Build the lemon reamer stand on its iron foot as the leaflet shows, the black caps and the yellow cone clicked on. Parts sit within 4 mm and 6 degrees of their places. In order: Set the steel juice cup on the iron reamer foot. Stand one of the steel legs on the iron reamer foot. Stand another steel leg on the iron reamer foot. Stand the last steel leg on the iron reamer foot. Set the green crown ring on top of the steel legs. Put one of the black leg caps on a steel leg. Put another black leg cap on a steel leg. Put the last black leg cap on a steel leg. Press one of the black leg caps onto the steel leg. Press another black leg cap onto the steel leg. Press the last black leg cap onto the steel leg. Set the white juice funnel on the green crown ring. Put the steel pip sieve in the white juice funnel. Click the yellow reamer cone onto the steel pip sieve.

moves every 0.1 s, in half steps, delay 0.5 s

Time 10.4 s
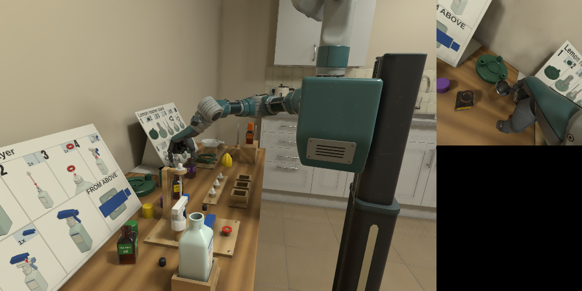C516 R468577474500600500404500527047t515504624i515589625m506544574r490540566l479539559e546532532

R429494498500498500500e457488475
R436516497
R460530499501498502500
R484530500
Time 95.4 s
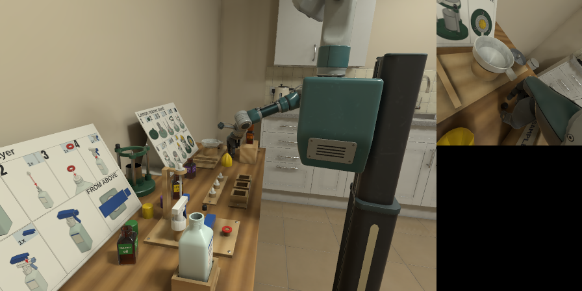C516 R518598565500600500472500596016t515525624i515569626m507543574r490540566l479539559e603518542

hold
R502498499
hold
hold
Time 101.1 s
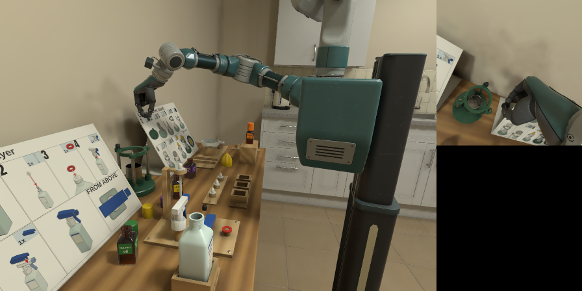C516 R436537476501600500406501533004t515532624i516558625m507545563r490542556l478542551e527495517

hold
hold
hold
hold
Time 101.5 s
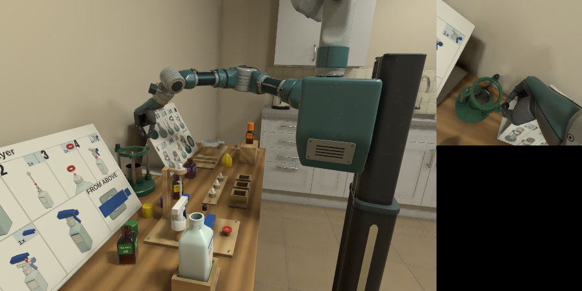C516 R435554475501600500403501526004t515532624i516558625m507545563r490542556l478542551e527503519

R500500500
R498504501
R498508504
R500510503
R500510500
R502510496
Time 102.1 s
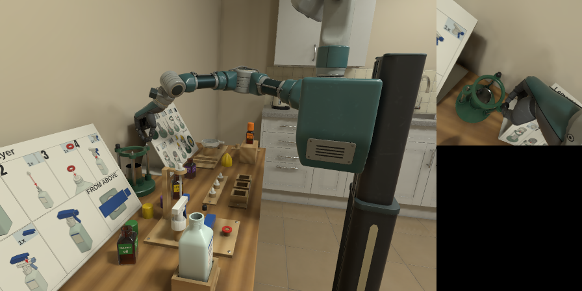C516 R435556475501600500403501525004t515532624i516558625m507545563r490542556l478542551e527504519

R502510496
R502510496
R502510499t502513496i501489497r500501500
R502510499
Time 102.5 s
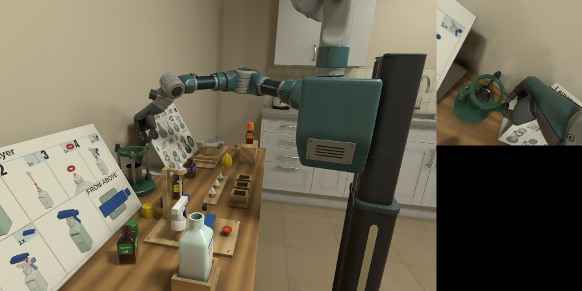C516 R435558476501600500403501525004t515532624i516558625m507545563r490542556l478542551e527505519

R500508497
R502506496
R500498497
R502498499
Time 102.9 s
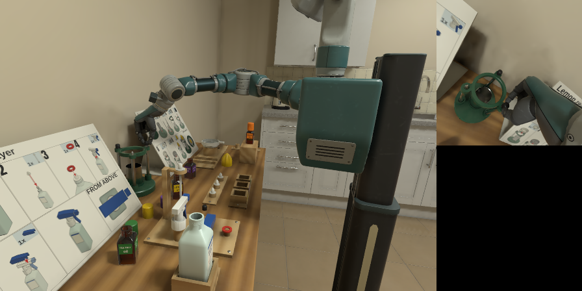C516 R435560476501600500403501525004t515532624i516558625m507545563r490542556l478542551e527506519

hold
hold
hold
hold
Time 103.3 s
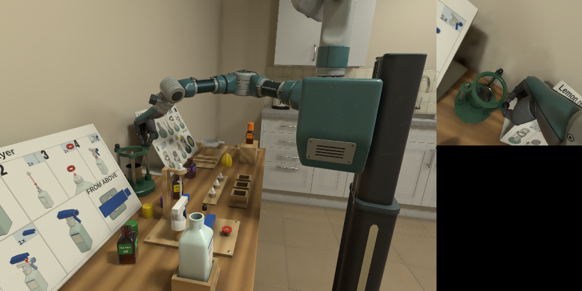C516 R435561476500600500403500525003t516533624i516559626m507545563r490543556l478542551e527507519

Rt501509498i502491497
R502498496t500503499i500497499
R502496496t500499500i500501500
Rt500499500
Rt500498500i500502500
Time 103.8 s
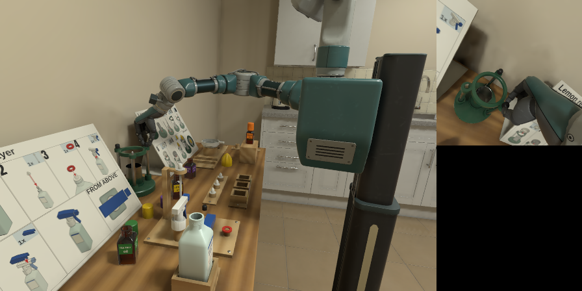C516 R435561476501600500403501525003t516533624i516559626m507545563r490543556l478542551e527507519

Rt500498500i499502500
Rt500495500i499507500m500500502r500499501l500499501
Rt500493500i499508499r500500503
Rt500496500i500506499m500499507r500499504l501498505
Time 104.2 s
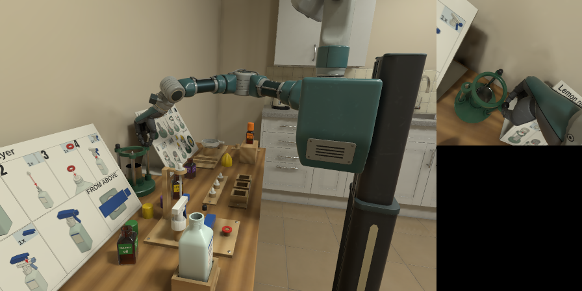C516 R435561476501600500403501525006t515532624i515560626m507545563r490543556l478542551e527506519

Rm500499504r500497504l501499504
Rm500498505r500498505l501499506
Rm499499504r500499505
Rl501499503
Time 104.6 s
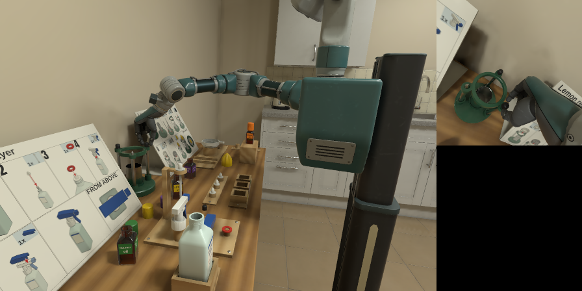C516 R435561476501600500403501525012t515528624i515565626m507545564r490542557l478541551e527506519

Rr500500502l500500502
Rm500501502r500500501l500500501
Ri500499500r500500501
R502486496502498499500
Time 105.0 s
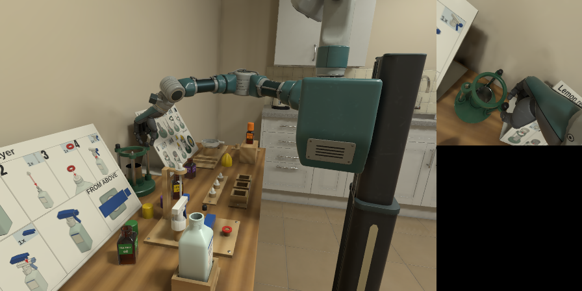C516 R435561476501600500403501525016t515525624i515569625m507543570r490540563l479540557e527506519

R503462495m500501501
R521450481503496500500
R553464457507492499500
R576490439512488498500e513478507
R584510429513486500500e508484504
R584524429513484500500e502492499
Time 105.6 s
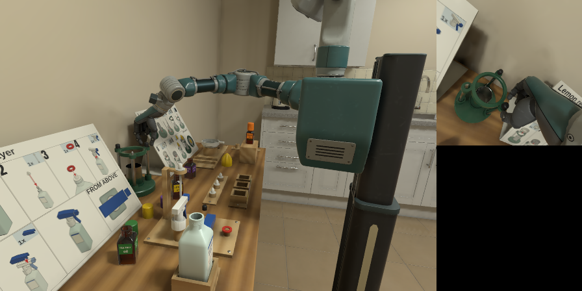C516 R435560476501600500403501525016t515525624i515569625m506543573r490540566l478539559e527506519

R584534429513484497500e495500497
R583542431513486497500e486504488
R581548432513486497500e478504479
R579554436512486498500
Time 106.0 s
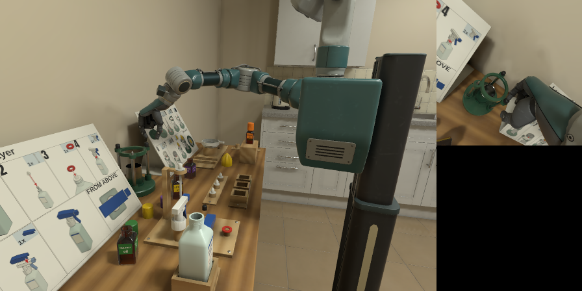C516 R444553469501600505402500520016t515525624i515569625m506544574r490540566l479539559e529501520

R576556439512486498500
R575562440513486497500
R572566439513486497500e455526454
R570570441513486497500e453528448
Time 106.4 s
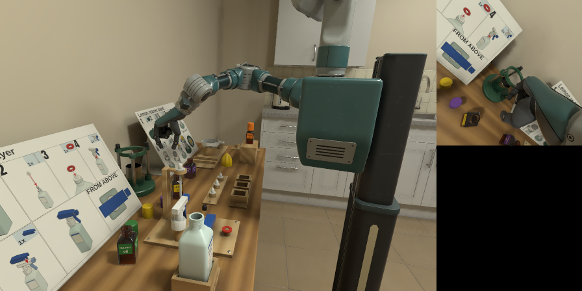C516 R461560456500599514400498509016t515525624i515569625m506544574r490540566l479539559e528500519

R569570445513486500500
R559570452513486500500
R545566464510488500500
R530554476507492499500
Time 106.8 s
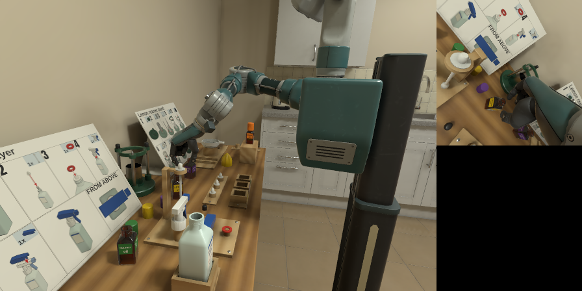C516 R476571445498597522400498499016t515525624i515569625m506544574r490540566l479539559e522504513

R516538487504496499500
R506522495
Re497496497
hold
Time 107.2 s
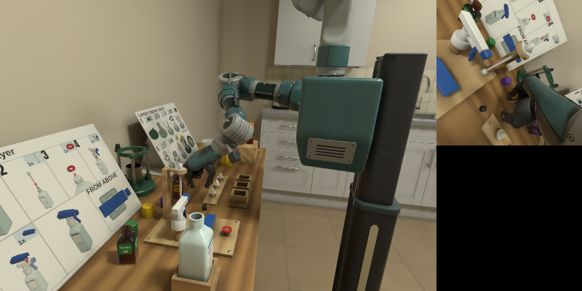C516 R489585434496595531401499489016t515525624i515569625m506544574r490540566l479539559e512511501

hold
hold
hold
R499502498
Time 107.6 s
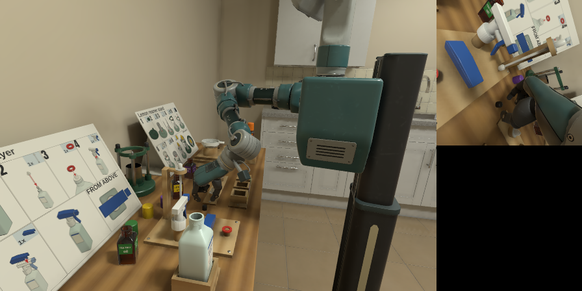C516 R493594431495594534401500486016t515525624i515569625m506544574r490540566l479539559e509518496

R499506498
R497510500
R497512500
R499512498
R500512497
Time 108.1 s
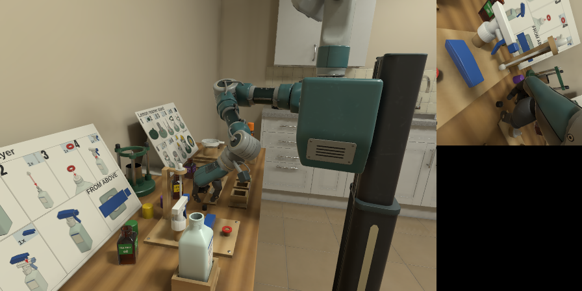C516 R493594432495594534401500486016t515525624i515569625m506544574r490540566l479539559e509517496

R500512497
R500512497
R502512499e504520505
R502512499e506526511
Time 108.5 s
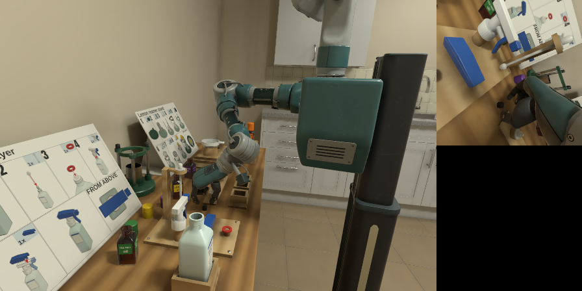C516 R492596432495594534401500486016t515525624i515569625m506544574r490540566l479539559e509518496

R502512499e508532509
R500512497e505524506
R500500497e500500500
hold
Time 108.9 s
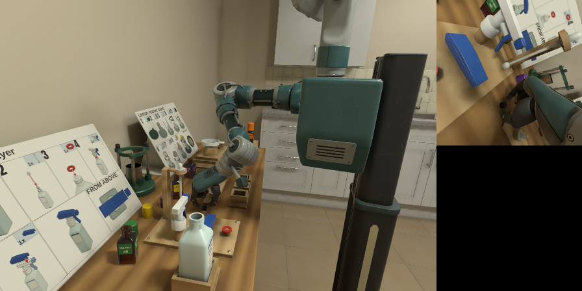C516 R492598432495594534401500486016t515525624i515569625m506544574r490540566l479539559e509520495

R502500499
hold
hold
hold
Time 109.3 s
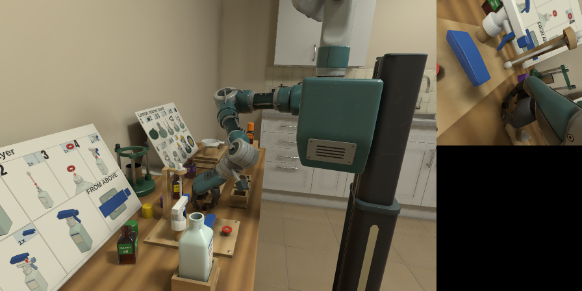C516 R492600432495594534401500486016t515525624i515569625m506544574r490540566l479539559e510525497

hold
R502498499t500505500i500496500
hold
Ri500495500
R500498497t500504500i500495500
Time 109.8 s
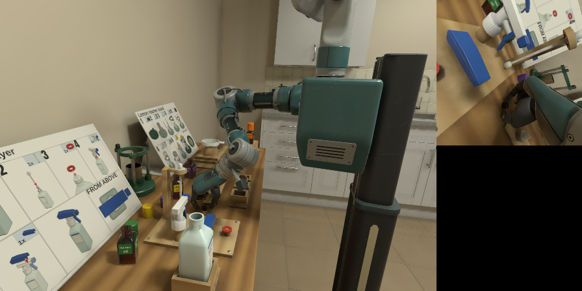C516 R492600432495594534401500486016t515525624i515569625m506544574r490540566l479539559e510524497

Rt500504500i500495500
Rt500504500i501495500
Rt500504500i501495500
Rt500501499i500498499
Rt500506498i500494498m500500499r500500499l500500499
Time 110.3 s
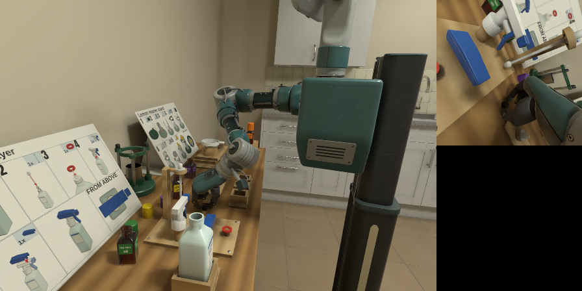C516 R492600432495594534401500486009t515530624i515565625m506544574r490540566l479539559e510524497

Rt501510496i501490496m500500497r500500497l501500497
R500496497t501512497i502490497
R497472500i502490497m500500497r500500497l501501497
R490442500500504500500m500500497r500500497l501500498
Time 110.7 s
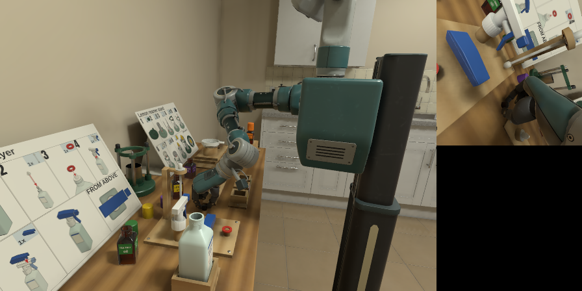C516 R492600432495594534401500486004t515533625i516561626m506544574r490540566l479539559e510524497

R469420507500506500500t501510497m500500497l500500498
R449414513500508500500m500500497r500500497l500500498e512440521
R428418519500510500500e513438520
R416426524500510500500m500500497r500501497l500501498
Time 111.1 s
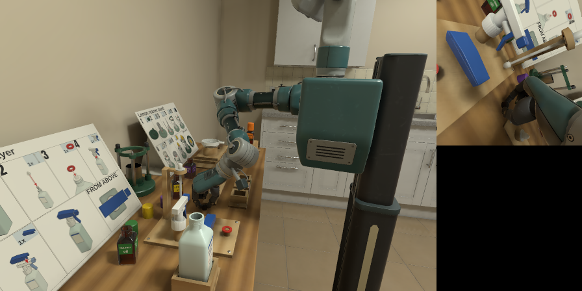C516 R492599432495594534401500486003t515534624i516560625m506544571r490540563l479539557e510524497

R408436526500510500500
R406442527500508500500m500500497r500501498l500501498
R406444527501508502500
R405444528501508502500t502510497m500501498r500501499l500501499e502472496
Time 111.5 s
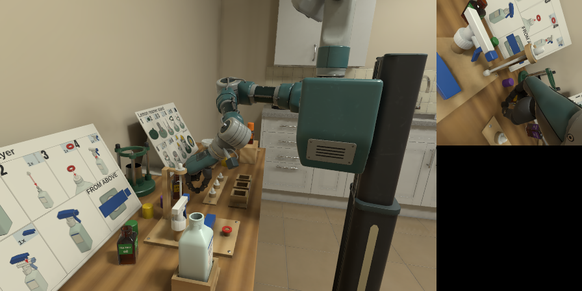C516 R485583434497594534400500490003t515534624i516560625m506544568r490540560l479540554e511515500

R406442527500510503500e497474487
R406442527498510501500e495480484
R406446527500508500500m500500499r499501499e491488479
R406450527501508502500e486488470
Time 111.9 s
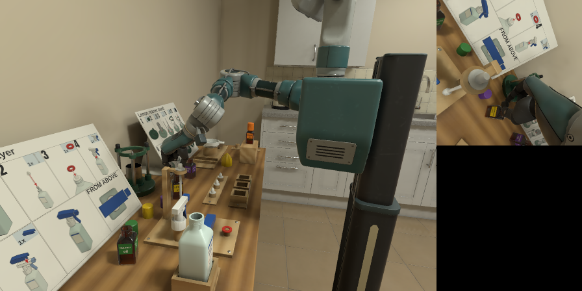C516 R466571440500594534400501497003t515534624i516560625m506544565r490541557l478541552e514506503

R418468525501508502500
R434488520500506503500
R462510510
R487518503501502502500
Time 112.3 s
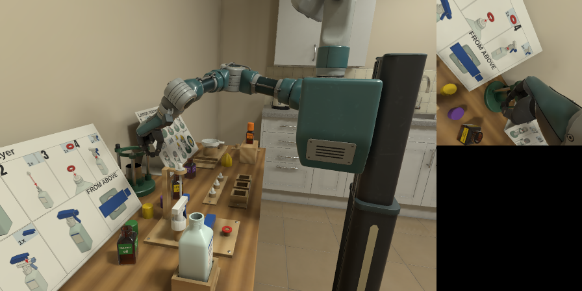C516 R447559445502594533400501503003t516534624i516560625m506545563r490542557l478542551e513501501

R500516497
R502506496501500502500
hold
hold
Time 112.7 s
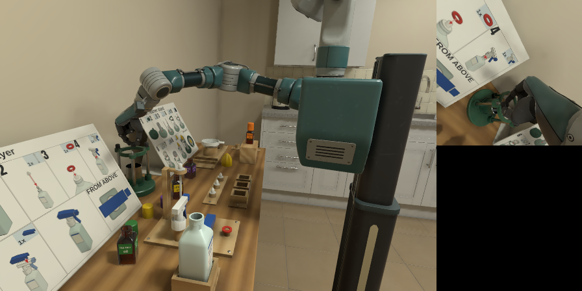C516 R431554450504594533400501508003t516534624i516560625m507545563r489542556l478542551e511500495

hold
R503502500
R504506502501500502500
R504510502
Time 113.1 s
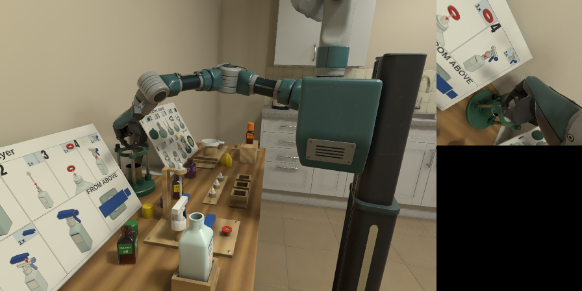C516 R430556450504594534400501509003t516534624i516560625m507545563r489542556l478542551e510502494

R503510500
R502510499
R502510499
R503510497
R503510497
R500510497
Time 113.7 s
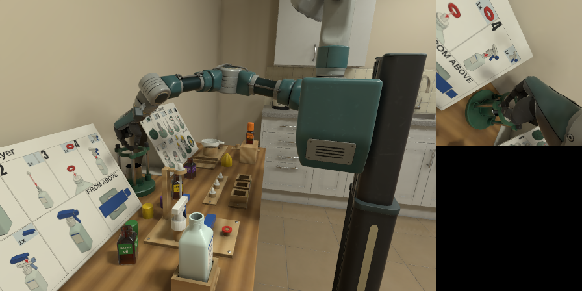C516 R430558451503594534400500509003t516534624i516560625m507545563r489542556l478542551e510503495

R500510497
R500508497
R502500499
R502498499
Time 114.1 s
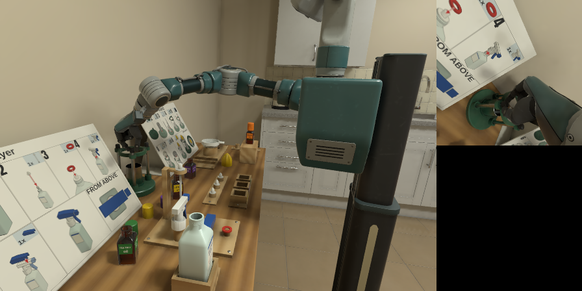C516 R430560451503594534400500509003t516534624i516560625m507545563r489542556l478542551e510504495

hold
hold
hold
hold
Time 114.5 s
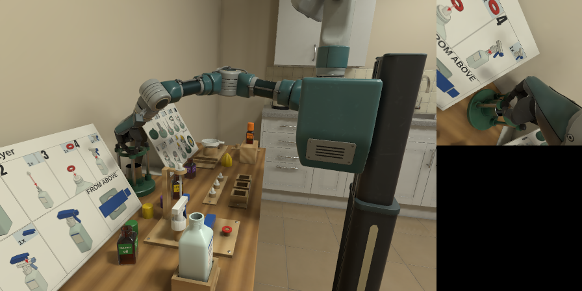C516 R430561451503594534400500509003t516534624i516560625m507545563r489542556l478542551e510505495

R503498497t502509497i501490497r500501500
Rt501504499i500496499
R502496496t499500500i500501500r500499500
R500496497t499499500r500499500
Rt500498500i500501500
R502496499500500503500t500498500i500502500
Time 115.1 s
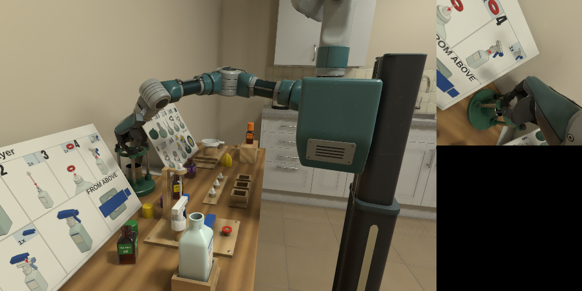C516 R430561451503594534400500509003t516534624i516560625m507545563r489542556l478542551e510505495

R503486497497500505500t500496500i500504500
R504476499492500506500t500494500i500506500m500499505r500500503l501498502
R506478501484498513500t500494500i499505500m500499504r500499504l500499503
R507488502478496520500m500499508r500499507l501498506
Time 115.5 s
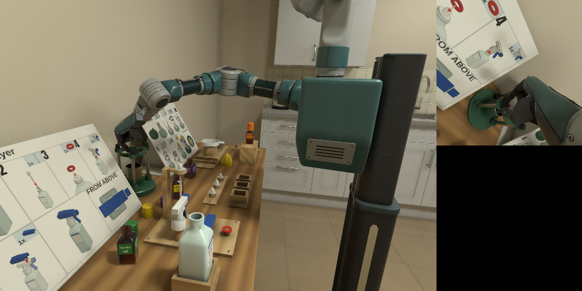C516 R430561451503594534400500509005t515533624i516562626m507545563r490542556l478542551e510505495

R508494504474496526500m500498505
R508494504473496527500m500498504r500500504l500500503
R507494502472496525500m500500502r500500502l500500502
R507496502473496524500m500500502r500500502e531528545
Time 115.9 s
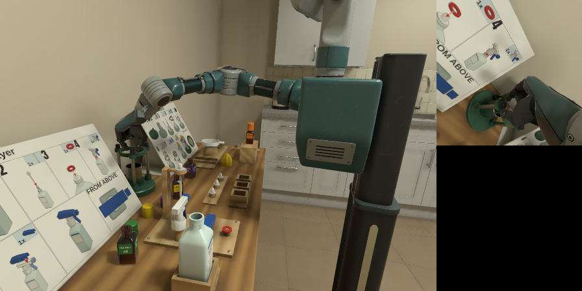C516 R431558451500595532400497509011t515529624i516566626m507545564r490542557l478541552e511504497

R506496501476498522500
R507496499481498518500m500501502l501500501
R504498499486498511500
R502498499493498508500
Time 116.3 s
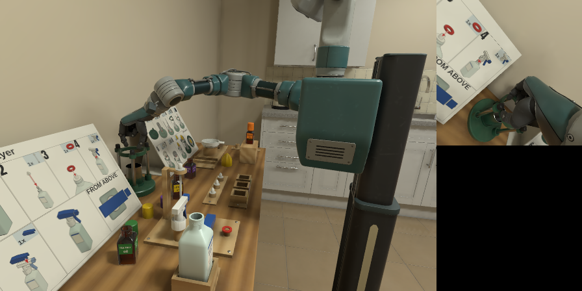C516 R431556451484598515402483508016t515525624i515569626m507542571r490541564l479539558e517508507

R500500497495500504500
R502500496498500501500
hold
hold
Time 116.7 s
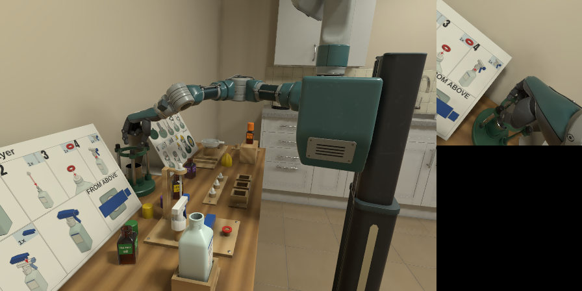C516 R431555451469595498405469510016t515525624i515569626m507542573r490541566l479539559e523513516

Ri500501500
Rt515505500i500507501m499500505r500499501
Rt539524493i501536496m498511532r500498515l500498505
Rt549543478i504557484m496554551r497523547l496507528
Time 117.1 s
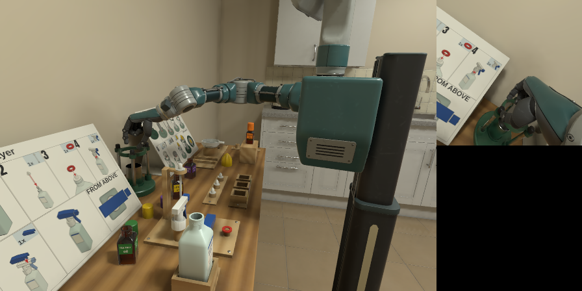C516 R431555451466594494406467511016t515525624i515569626m507543574r490541566l479539559e524515517

Rt535557462i510560473m497598528r493575548l488540544
Rt502558456m500596493r493604511l477574524
Rt490538470i507516487l483571499
Rt490517486m502511492r500525487l496544483
Rt495502500i498490510m500493506r500501499l501514490
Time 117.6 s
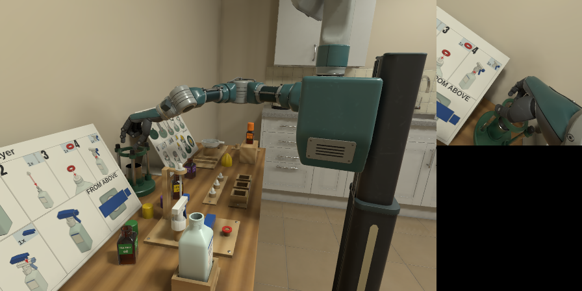C516 R431555451466594494406467511017t544538622i515592625m505547596r490538576l479538563e524515517

Rt497487509i491461525m499453521r501479513l502497502
Rt490473513i490430527m500412500r504430510l506460515
Rt479460508i495423513m502412467r507408476l515427497
Rt468456496i500449501m503446452r506430450l516431468
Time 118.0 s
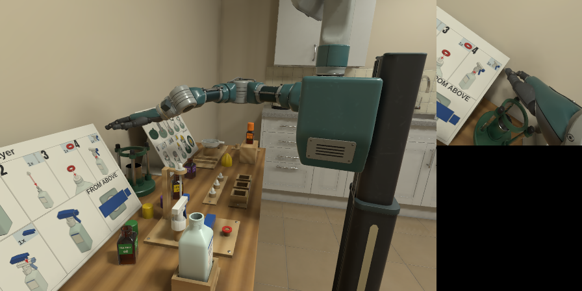C516 R431555451466594494406467511030t561601576i526641600m504650605r483640602l458613594e524515517

Rt476470493i501478497r503474455l504461458
Rt485483494l505491475
Rt494494498i500497499m500499494r500500494l504500493
Rt497496499i501494498l502501497
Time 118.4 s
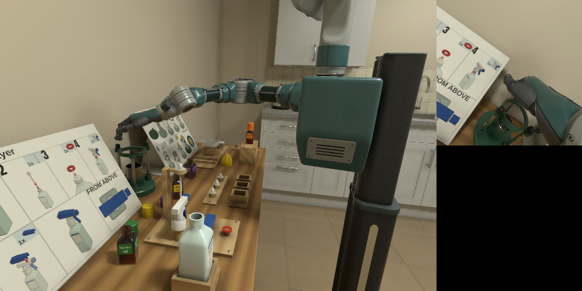C516 R431555451466594494406467511000t551584587i516588628m504576620r485588619l465593602e524515517

R502504499l501501497
R500508500
R500510500
R500510500
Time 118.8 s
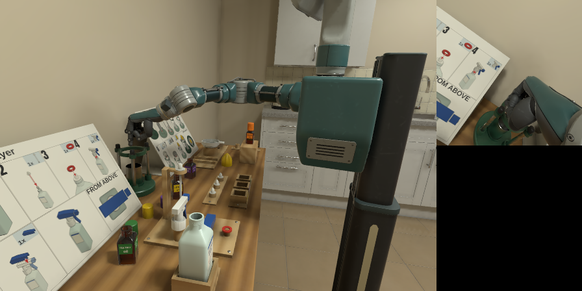C516 R431555451466594494406467511000t523547581i517553626m506543578r490540568l476538563e524515517

R500512497
R500512497
R502510496
R503510497i499503501
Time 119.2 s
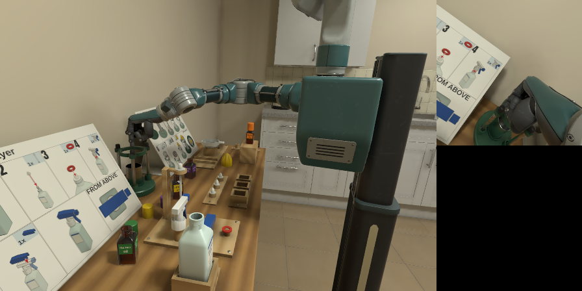C516 R431556452466594494406467511000t521544580i517548624m506543574r490540566l478539560e524516517

R504514499
R504518499
R502522499e501506502
R502526499e500506500
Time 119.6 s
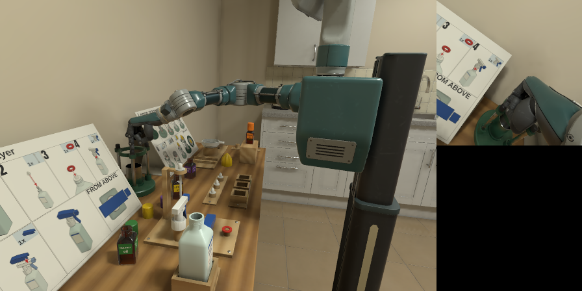C516 R431558452466594494406466511000t521544580i517548624m506543574r490540566l478539560e524517517

R502530499502500496500i500497499
R503534500
R499500498500500500500i501496499
R498500501500500497500i501495499
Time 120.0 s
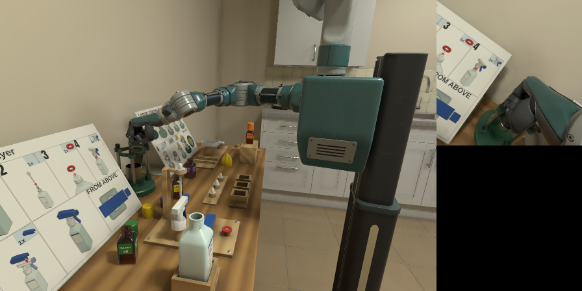C516 R431559452465593494407465510000t521544580i516553626m506543574r490540566l478539560e524518518

hold
R503502497500500497500i501495498
Ri500497499
hold
